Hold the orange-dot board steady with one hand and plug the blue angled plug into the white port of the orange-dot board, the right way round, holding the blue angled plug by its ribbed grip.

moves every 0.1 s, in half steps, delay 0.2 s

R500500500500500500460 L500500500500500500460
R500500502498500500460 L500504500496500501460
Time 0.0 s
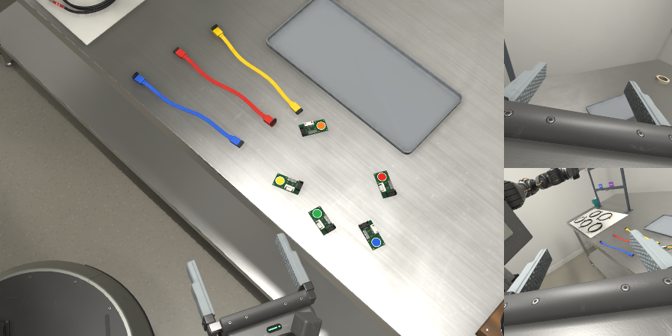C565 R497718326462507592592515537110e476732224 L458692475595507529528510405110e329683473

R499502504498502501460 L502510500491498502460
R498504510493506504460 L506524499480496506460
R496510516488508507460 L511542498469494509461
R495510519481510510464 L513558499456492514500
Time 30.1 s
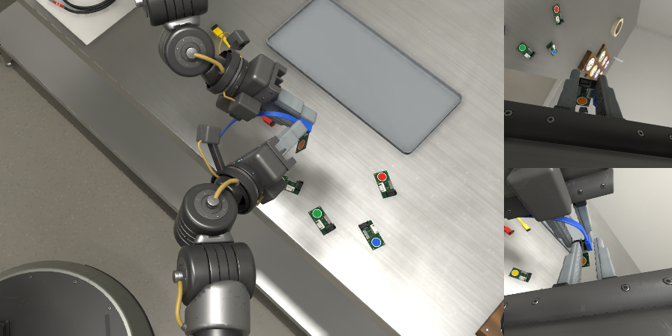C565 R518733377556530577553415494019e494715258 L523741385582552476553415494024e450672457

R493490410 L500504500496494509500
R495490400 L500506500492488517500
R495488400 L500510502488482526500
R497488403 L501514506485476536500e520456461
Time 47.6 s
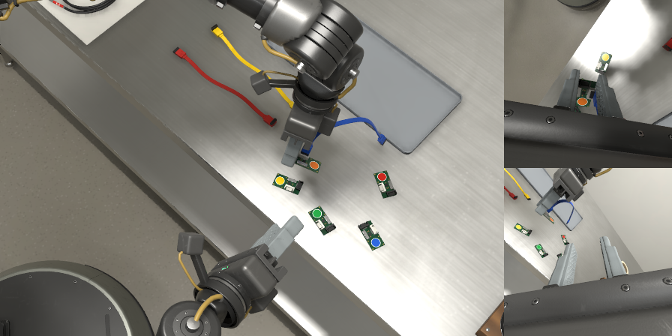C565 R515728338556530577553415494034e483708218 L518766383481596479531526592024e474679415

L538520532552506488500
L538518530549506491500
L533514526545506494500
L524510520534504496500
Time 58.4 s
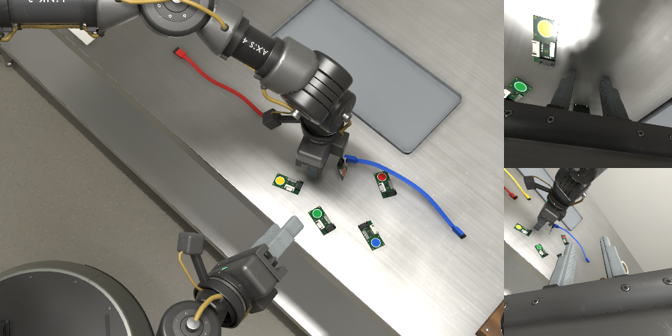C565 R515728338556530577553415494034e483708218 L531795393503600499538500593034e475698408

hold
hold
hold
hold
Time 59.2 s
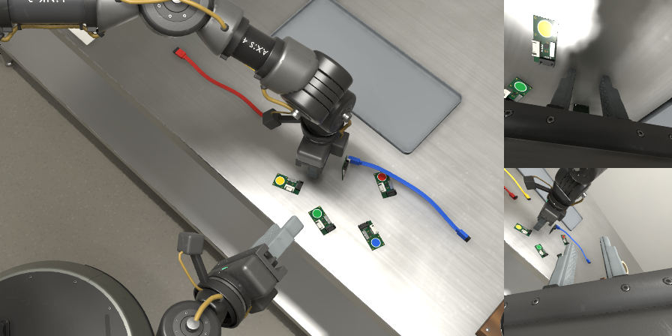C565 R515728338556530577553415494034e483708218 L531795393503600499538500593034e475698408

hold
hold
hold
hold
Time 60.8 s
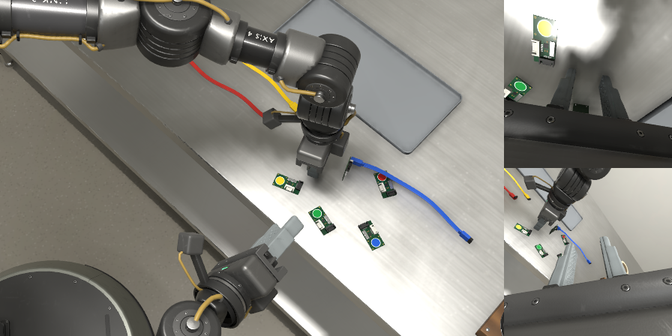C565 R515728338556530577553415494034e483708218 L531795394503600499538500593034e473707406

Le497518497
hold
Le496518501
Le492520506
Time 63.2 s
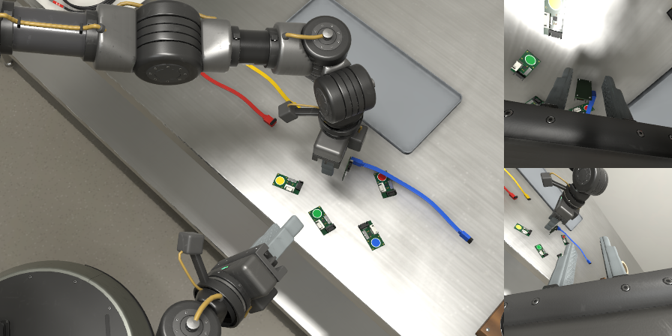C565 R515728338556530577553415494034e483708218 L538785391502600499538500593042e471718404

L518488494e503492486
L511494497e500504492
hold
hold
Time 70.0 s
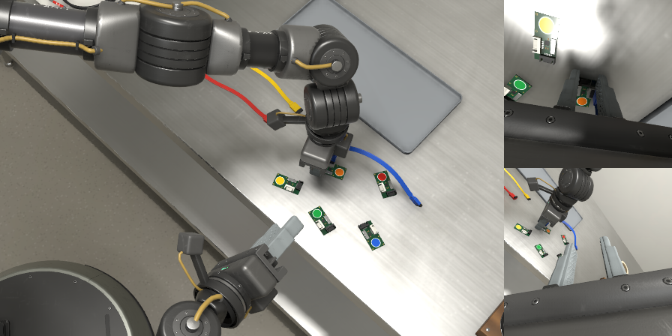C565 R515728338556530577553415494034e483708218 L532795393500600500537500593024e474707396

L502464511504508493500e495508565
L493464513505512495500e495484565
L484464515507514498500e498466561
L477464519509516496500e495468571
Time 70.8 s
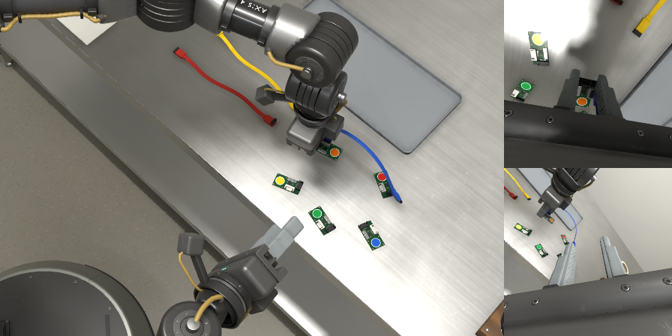C565 R515728338556530577553415494034e483708218 L529782399508599510551488585024e472702418

L486470523522520493500e497464520
L489476518517516496500e500468510
L493484513511510497500e501474506
L499492506506506499500
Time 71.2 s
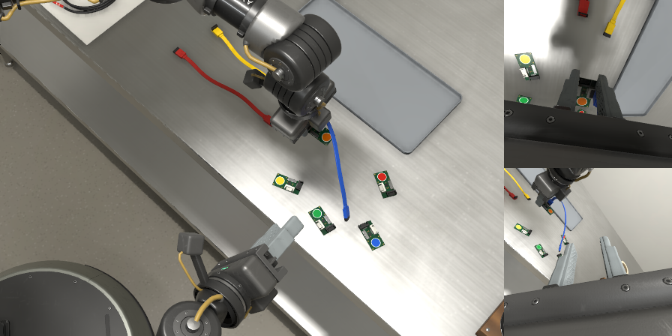C565 R515728338556530577553415494034e483708218 L526776404515596522561473574024e471695424

hold
hold
hold
hold
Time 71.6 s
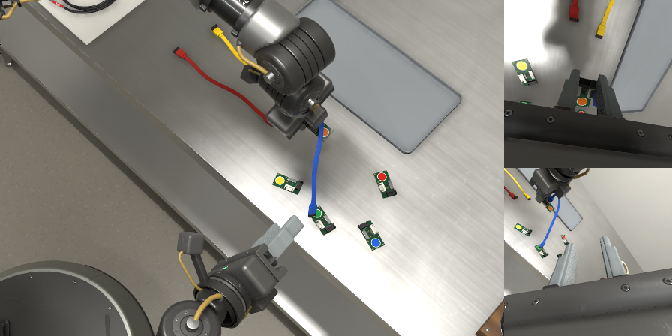C565 R515728338556530577553415494034e483708218 L525774406517595527565468569024e471691424

hold
hold
hold
hold
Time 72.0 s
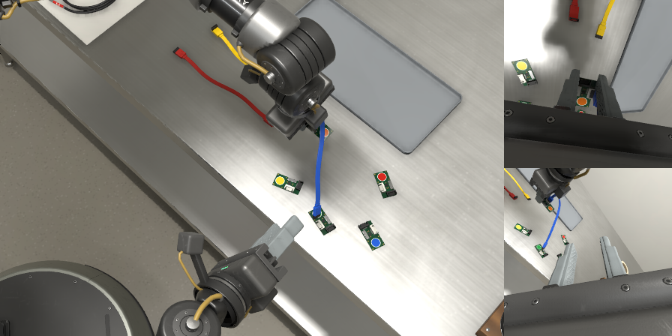C565 R515728338556530577553415494034e483708218 L525774406517595527565468569024e471691424

hold
hold
hold
hold
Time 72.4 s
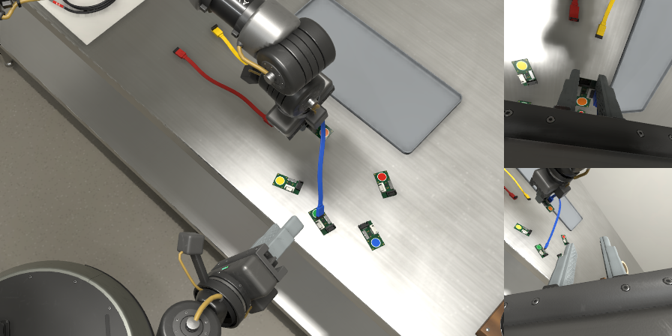C565 R515728338556530577553415494034e483708218 L525774406517595527565468569024e471691424

hold
hold
hold
hold
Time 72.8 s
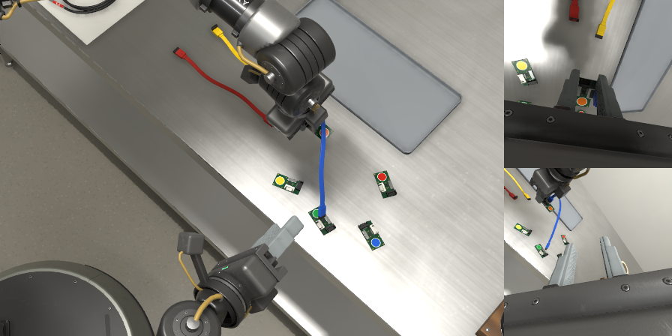C565 R515728338556530577553415494034e483708218 L525774406517595527565468569024e471691424

hold
hold
hold
hold
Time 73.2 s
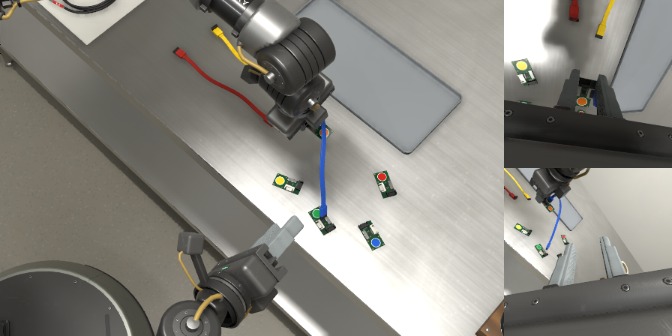C565 R515728338556530577553415494034e483708218 L525774406517595527565468569024e471691424

L498502501496498501500
L498506501490496506500e499492504
L500514502485494513500
L500520500479492518500e507494487
L500526502474490523500e507500481
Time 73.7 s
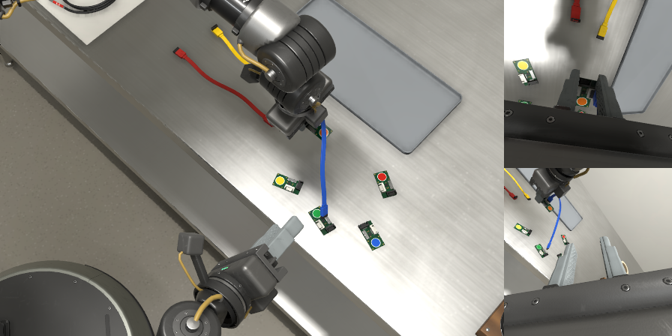C565 R515728338556530577553415494034e483708218 L525775406515596525564471571024e471691425

L499522504472490524500e508502475
L499520504472490522500e512508468
L500520502477490519500e509514455
L500514500485492513500e509512461
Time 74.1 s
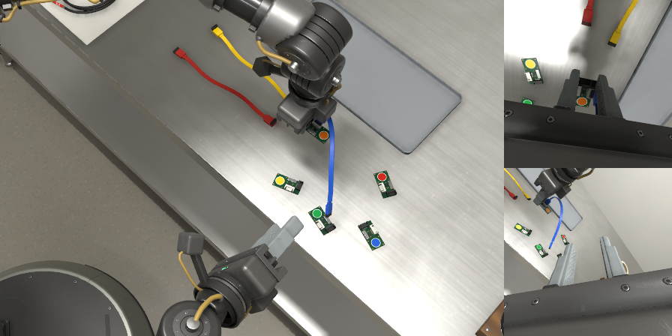C565 R515728338556530577553415494034e483708218 L525779406500600509562493578024e472691421

L500510498490496506500e508510477
L500510500e501508494
L500510502500500498500
L500512502503500495500
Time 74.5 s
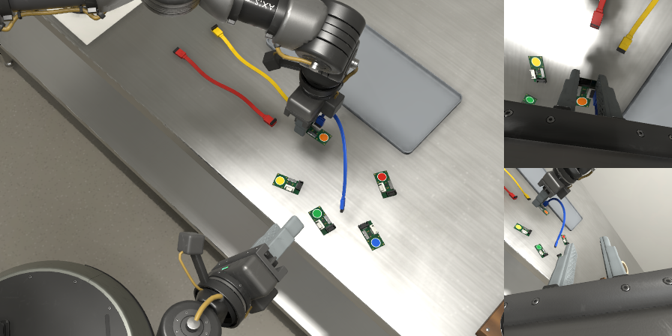C565 R515728338556530577553415494034e483708218 L525782406490599496558509581024e474693414

L500512500504500491500
L498516500505500489500
L500514500505500487500
L500510500503500488500
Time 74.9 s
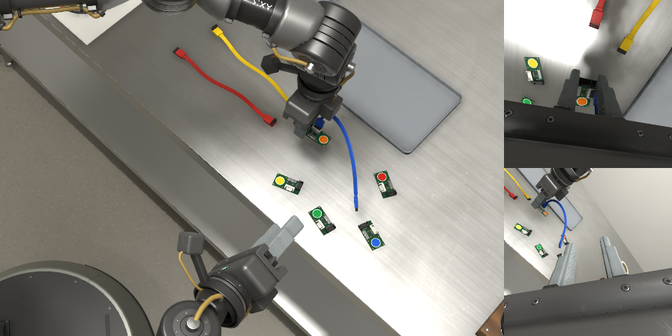C565 R515728338556530577553415494034e483708218 L525785406493600498558506581024e473694417

L500506500502500492500
hold
hold
hold
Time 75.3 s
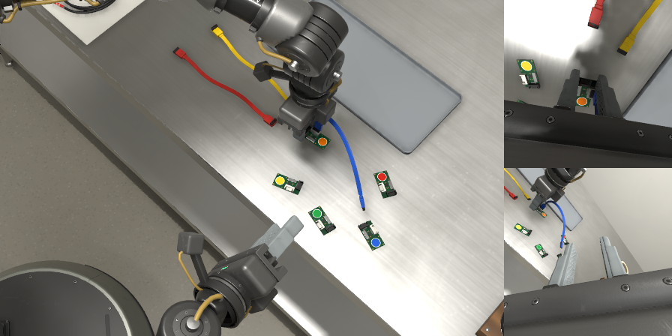C565 R515728338556530577553415494034e483708218 L525787407500600500559500581024e471694424

hold
hold
hold
hold
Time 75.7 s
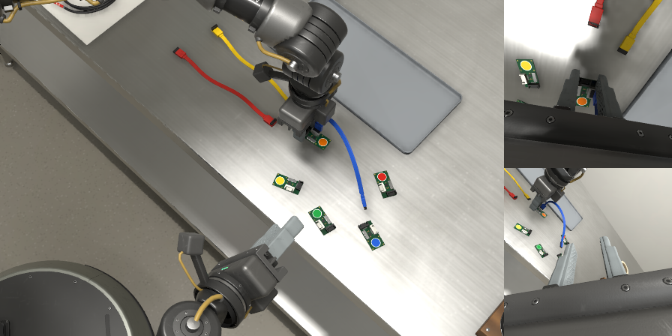C565 R515728338556530577553415494034e483708218 L525787406501600500559499581024e471694424

hold
hold
hold
hold
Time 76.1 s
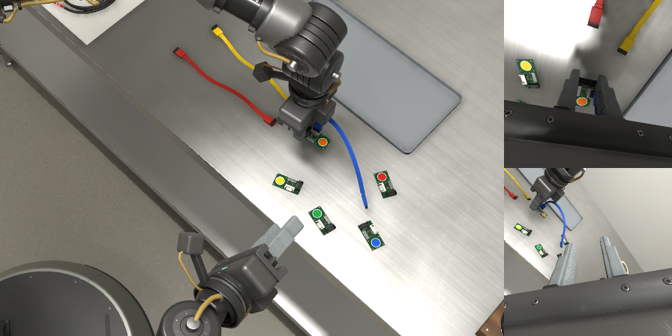C565 R515728338556530577553415494034e483708218 L525787406501600500559499581024e471694424

hold
hold
hold
L500500500500502500500
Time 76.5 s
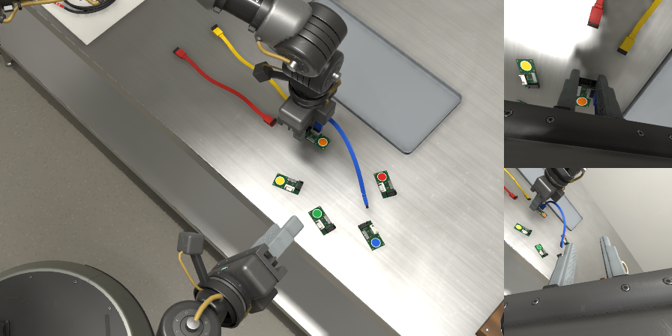C565 R515728338556530577553415494034e483708218 L525787406501600500559499581024e471694424

L499502498500504500500
L497504495500506500500
L498506493500508500500
L497506495500508500500
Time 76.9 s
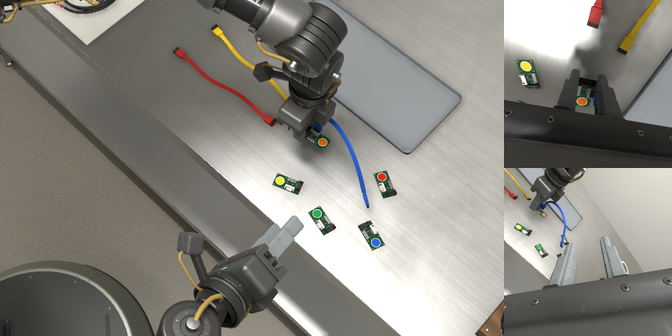C565 R515728338556530577553415494034e483708218 L525787406501600500560499580024e471695424

L497508495500508500500
L499512496
L501518496
L501520496500502500500
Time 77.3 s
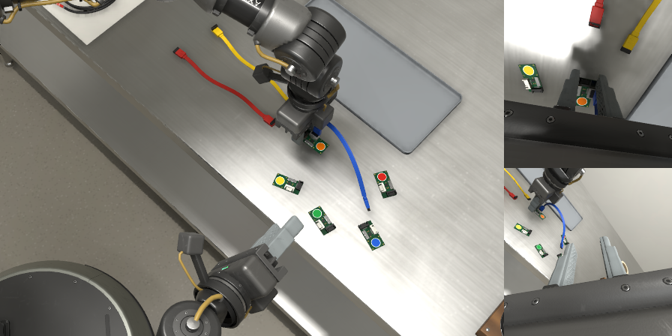C565 R515728338556530577553415494034e483708218 L525788405501600501564499577024e471695424

L501520496
L501516496
L501512496
L504508493
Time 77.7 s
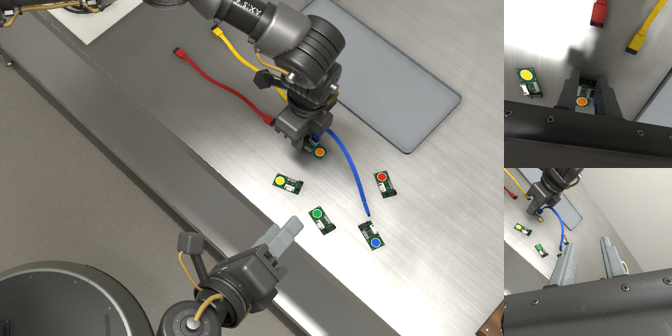C565 R515728338556530577553415494034e483708218 L525792404501600500565499576024e471698422

L504506491
L504504491
L504504491
L503502495
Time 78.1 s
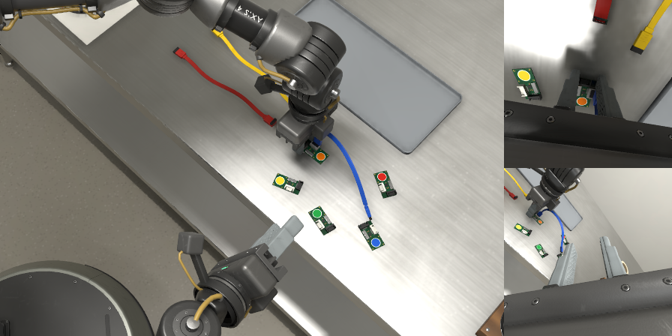C565 R515728338556530577553415494034e483708218 L525794403501600500565499576024e472699419

L503502497
hold
hold
hold
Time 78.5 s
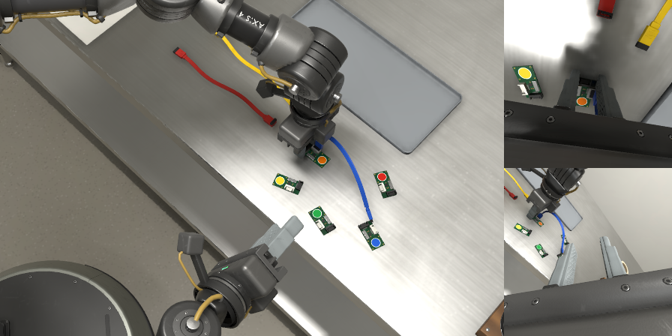C565 R515728338556530577553415494034e483708218 L526795402501600501565499576024e472700418

L500498500
L500494502
L497490505
L494484507
L494482509
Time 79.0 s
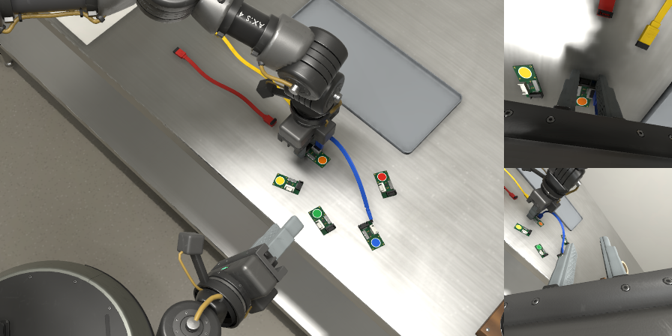C565 R515728338556530577553415494034e483708218 L526795402501600501565499576024e472700418

L494482509
L492482506500504500500
L491480504
L493482504500504500500
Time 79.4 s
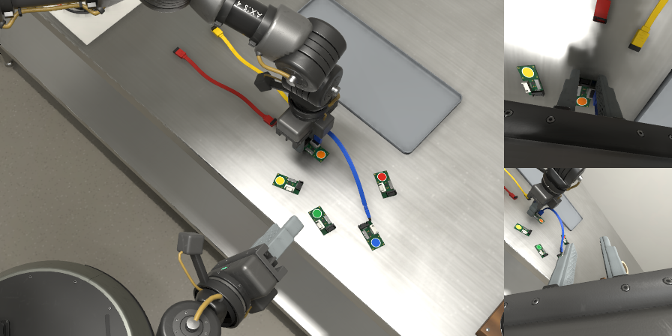C565 R515728338556530577553415494034e483708218 L525791403501600501565499576024e472697421

L495488503
L498494501500502500500
hold
hold
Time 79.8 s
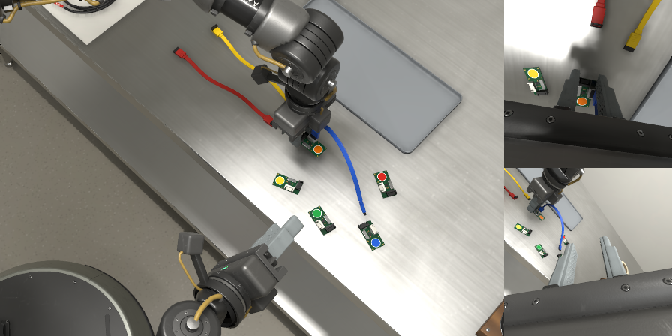C565 R515728338556530577553415494034e483708218 L524788404501600501567499574024e471695424

hold
L498500500
hold
hold
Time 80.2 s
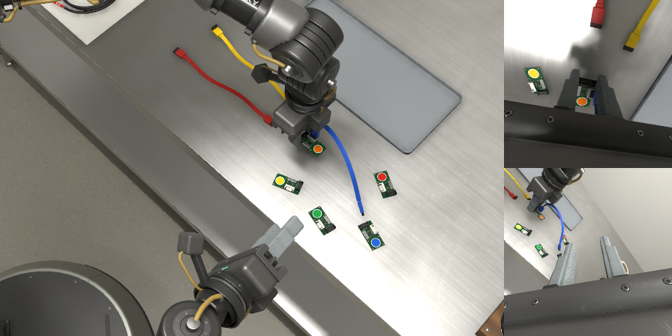C565 R515728338556530577553415494034e483708218 L524788404501600501567499574024e471695425

hold
hold
hold
hold
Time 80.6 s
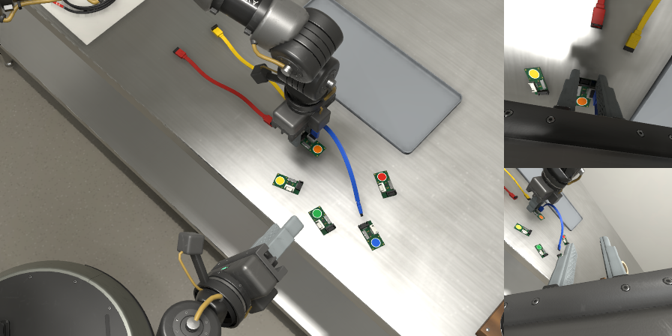C565 R515728338556530577553415494034e483708218 L524788404501600501567499574024e471695425

hold
hold
L498502500
L496504499500502500500
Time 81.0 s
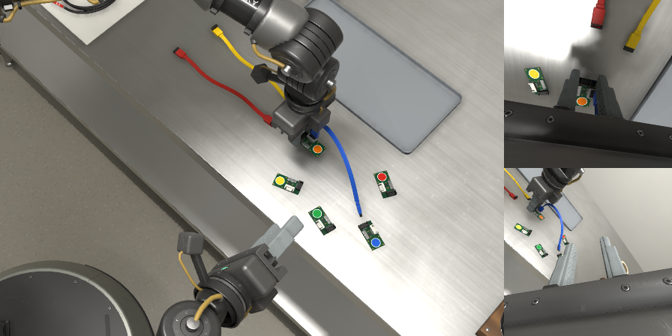C565 R515728338556530577553415494034e483708218 L524788404501600501567499574024e471695425

L495506497
L497508497500502500500
L499512496500502500500
L501518496
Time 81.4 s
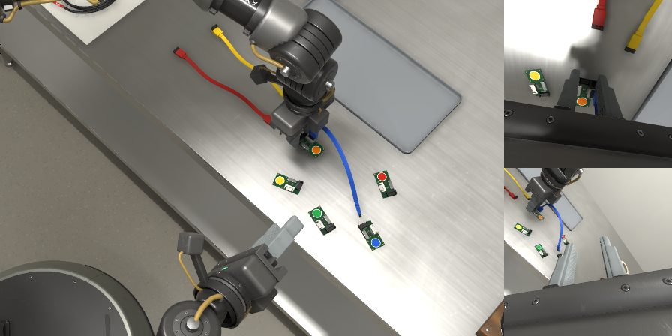C565 R515728338556530577553415494034e483708218 L523788404501600501568499573024e471695425

L501520496
L503518497
L503514495
L502510490
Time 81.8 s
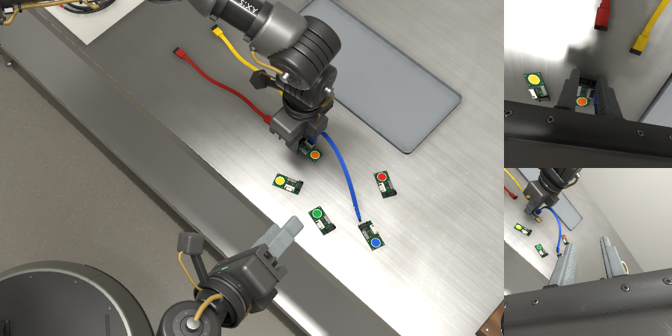C565 R515728338556530577553415494034e483708218 L523792403501600501569499573024e471697424

L505508489
L504506491
L504504493
L503502495
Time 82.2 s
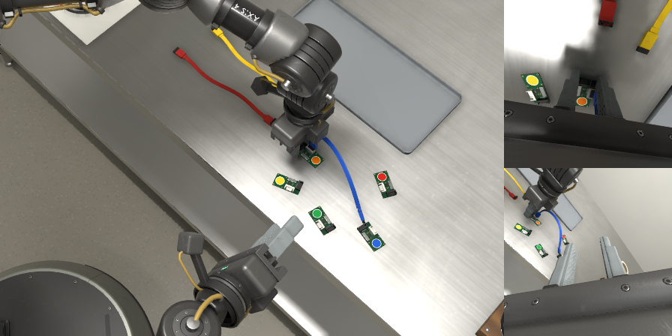C565 R515728338556530577553415494034e483708218 L524794402501600501569499573024e471699421

L503500495
hold
hold
hold
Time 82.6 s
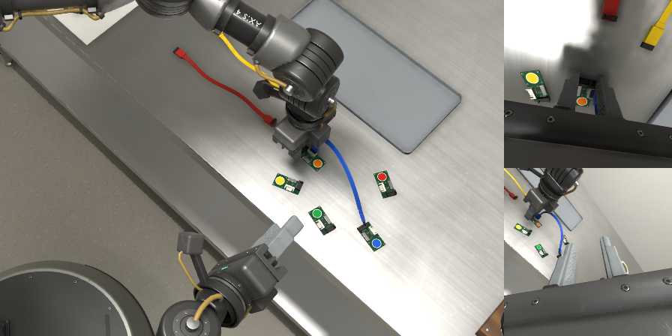C565 R515728338556530577553415494034e483708218 L524795401501600501569499573024e472700419

hold
hold
hold
hold
